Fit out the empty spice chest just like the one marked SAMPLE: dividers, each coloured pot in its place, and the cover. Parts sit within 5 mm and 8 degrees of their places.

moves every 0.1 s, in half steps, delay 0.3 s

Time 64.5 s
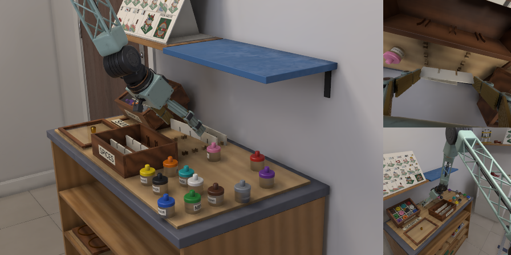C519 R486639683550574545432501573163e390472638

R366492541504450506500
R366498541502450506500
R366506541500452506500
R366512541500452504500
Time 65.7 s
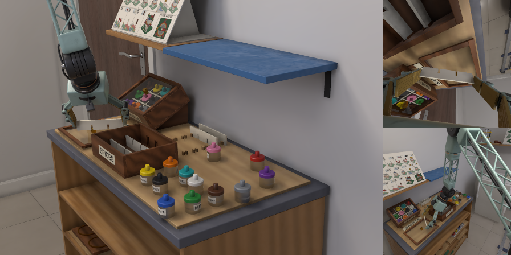C519 R414644702498577564400501497163e384466643

R500506498
hold
hold
hold
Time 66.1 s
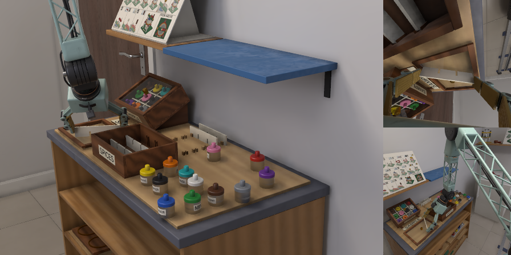C519 R414648702497576565400500495168e387470643

hold
R501488490
R501474480498498500500
R499468480494484494500
R501472490491470488500
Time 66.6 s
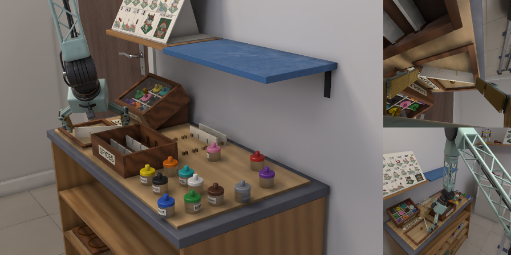C519 R414649702497577564400500496176e387469642

R498476498485458483500
R498476500483452481460
R500478502481452481460
R500482502481452481460
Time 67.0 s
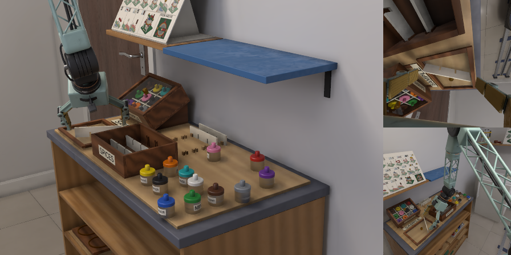C519 R414643699495579561401505485176e383464641

R500484504481450481460
R500490504479450481460
R500496506479452483460
R500496506481452483460
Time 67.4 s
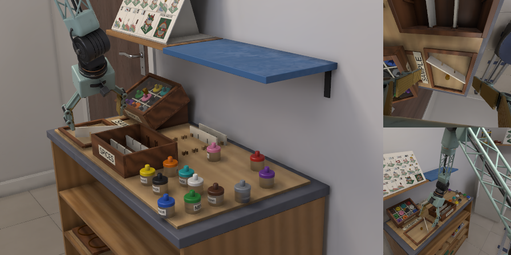C519 R414638699487588546416515448148e374457649

R500500506481450481460
R500504506481450481460
R500504508481452481460
R502504508481452481460
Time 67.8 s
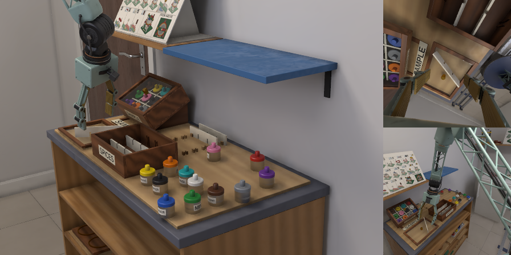C519 R414637699485594531438515423106e371455656

R500502508481450481460
R500504506481452481472
R500506504483460483500
R498506504489470487500
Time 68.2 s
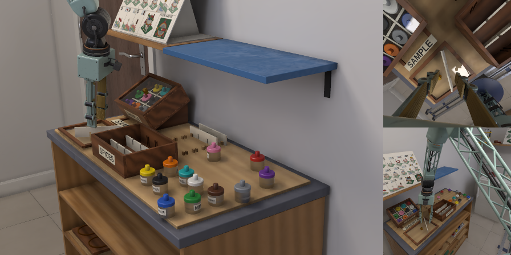C519 R414638701490598514472511405048e366454665

R500508502492484492500
R500510500
hold
R498502500500500500500
